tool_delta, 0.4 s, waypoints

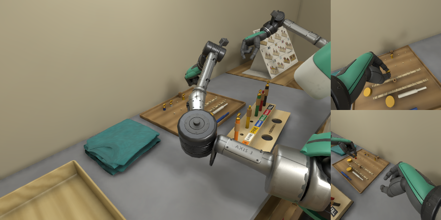R 381 298 1031, -26 82 -52, -90 0 45, 8, tips 15 30 124, 15 64 125, 6 43 74, -10 40 66, -22 39 59. L 126 360 855, 22 94 26, 75 1 -67, 0, tips 16 -38 124, 16 -55 126, 6 -44 66, -10 -42 59, -22 -41 53. Base. Camera 489, -3 48 88, 100 7 0

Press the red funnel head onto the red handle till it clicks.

R500500500t500500500i500500500m500500500r500500500l501500499 L512570463500499496500t501491497i502509497m500500498r499499498l500499498 B500500500
